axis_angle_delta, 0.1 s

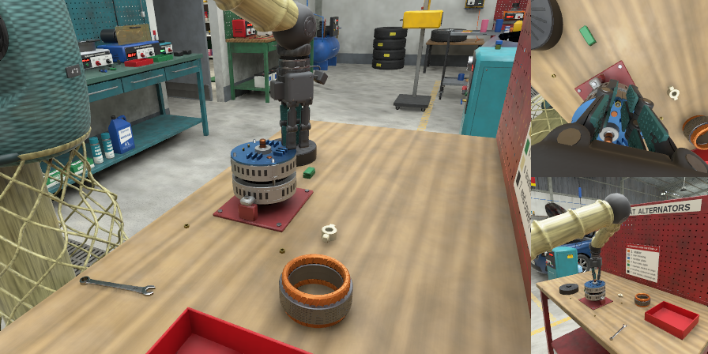R 786 -172 150, 0 -1 -100, 38 -93 1, 17. Camera 802 -954 424, -10 90 -42, 100 9 -4

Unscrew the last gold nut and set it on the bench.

position: 0.1 -0.6 0.0; rotation: 0.00 0.00 -1.00 26.5
